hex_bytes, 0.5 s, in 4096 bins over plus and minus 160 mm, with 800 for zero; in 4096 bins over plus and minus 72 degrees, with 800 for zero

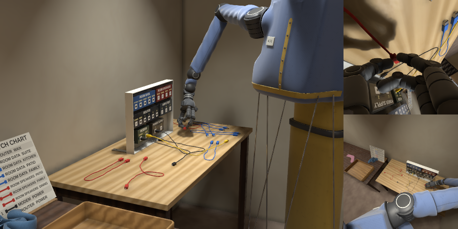R 84 679 2532, -11 78 -62, 62 -44 -65, 0, tips 0 -27 167, 15 -1 170, -15 -25 119. Base. Camera 1573, 0 23 97, 100 0 0

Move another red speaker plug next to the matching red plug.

9F14CF42B95A6B2A3EFFF800800800800800800800800800801801801
